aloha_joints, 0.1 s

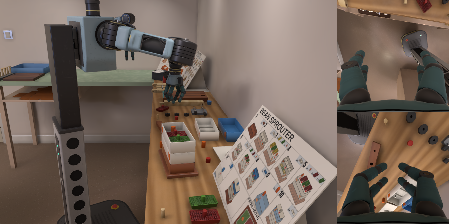R joints 76 47 -94 116 75 -82 61, 399 -146 138, -1 -1 -100, 99 15 -1, 22, tips 19 -19 131, 19 20 131, -19 19 131, -19 -19 131. L joints 34 80 -19 133 94 -107 118, 343 309 302, 0 0 -100, -34 -94 -1, 112, tips 19 66 131, 19 -66 131, -19 -66 131, -19 66 131. Torso joints 826. Base. Camera -303 -1323 543, 47 82 -32, 87 -49 1
[0.597, 1.400, -0.333, 2.319, 1.644, -1.865, 2.059, 1.00, 0.019, 0.066, 0.131, 0.019, -0.066, 0.131, -0.019, -0.066, 0.131, -0.019, 0.066, 0.131, 1.322, 0.821, -1.636, 2.019, 1.314, -1.435, 1.069, 0.20, 0.019, -0.019, 0.131, 0.019, 0.020, 0.131, -0.019, 0.019, 0.131, -0.019, -0.019, 0.131, 0.826, 0.000, 0.000, 0.000]

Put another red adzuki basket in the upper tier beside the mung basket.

[0.590, 1.407, -0.331, 2.320, 1.646, -1.855, 2.057, 1.00, 0.019, 0.066, 0.131, 0.019, -0.066, 0.131, -0.019, -0.066, 0.131, -0.019, 0.066, 0.131, 1.315, 0.539, -1.642, 1.801, 1.306, -1.426, 1.049, 0.20, 0.019, -0.019, 0.131, 0.019, 0.020, 0.131, -0.019, 0.018, 0.131, -0.019, -0.019, 0.131, 0.827, 0.000, 0.000, 0.000]
